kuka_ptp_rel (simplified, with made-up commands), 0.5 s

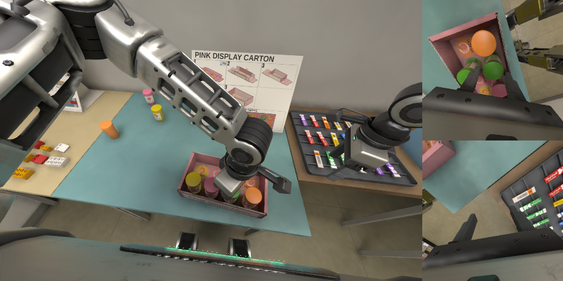R joints 101 78 -109 125 87 -82 -18, 339 -318 127, 0 0 -100, 90 -43 0, 73. L joints 105 0 -115 117 94 -61 -16, 258 -38 94, 0 0 -100, -78 63 0, 53. Torso joints 417. Base. Head 6 52. Camera 115 8 482, 61 6 -79, 10 -99 0

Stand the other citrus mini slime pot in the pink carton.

R: PTP_REL {A1 0.05, A2 0.03, A3 0.03, A4 0.02, A5 0.04, A6 -0.05, A7 -0.01}
L: PTP_REL {A1 3.16, A2 15.84, A3 -2.71, A4 0.46, A5 3.21, A6 -1.35, A7 -17.04}
L: GRIP(56.2)
